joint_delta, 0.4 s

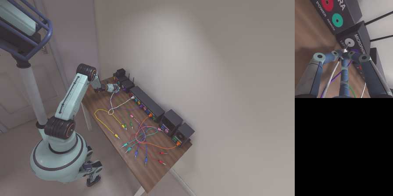R joints -38 52 99 52 -49 35, 590 316 858, 88 -2 -47, 23 -86 45, 5, tips 0 -14 146, 3 2 142, -11 9 147. Torso joints 269. Base. Camera -31 -554 1889, 56 41 -72, 72 -67 18

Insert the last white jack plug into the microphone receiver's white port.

R490500459614528425495t500510495i496498498m515489491
